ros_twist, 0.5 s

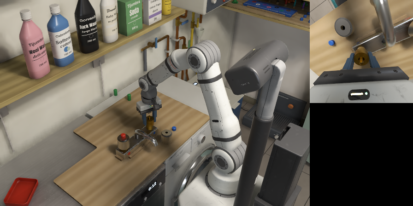R 511 -43 97, -1 -1 -100, 35 94 -1, 41. Base. Camera -306 886 1147, 51 -61 -61, -77 -64 0

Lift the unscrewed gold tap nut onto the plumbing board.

twist: {linear: {x: 0.001, y: -0.004, z: 0.116}, angular: {x: 0.00, y: 0.00, z: -0.20}}
gripper: {position: 0.032}
cmd_vel: {linear: {x: 0.000, y: 0.000}, angular: {z: 0.000}}
